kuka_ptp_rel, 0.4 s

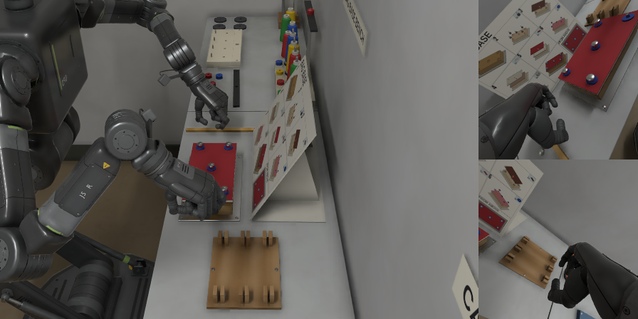R joints 16 47 11 125 49 -99 18, 406 -371 194, 0 0 -100, 100 0 0, 15, tips 18 26 107, 17 68 108, 6 43 74, -10 40 66, -21 39 60. L joints 57 58 -79 127 38 -59 48, 390 153 61, 0 0 -100, -88 48 0, 15, tips 17 -26 106, 17 -68 108, 6 -44 73, -10 -40 65, -22 -39 58. Torso joints 313. Base. Camera 525 -1117 862, -4 81 -58, 100 3 -2

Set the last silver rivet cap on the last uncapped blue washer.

R: PTP_REL {A1 -0.19, A2 -0.07, A3 -0.03, A4 -0.01, A5 -0.14, A6 0.15, A7 -0.04}
R: GRIP(14.8)
L: PTP_REL {A1 -4.23, A2 6.63, A3 1.86, A4 -3.33, A5 -6.80, A6 -2.21, A7 16.39}
L: SET_ring({ring_x -0.5, ring_y -0.2, ring_z 0.9})
SET_torso({t1 1.1})
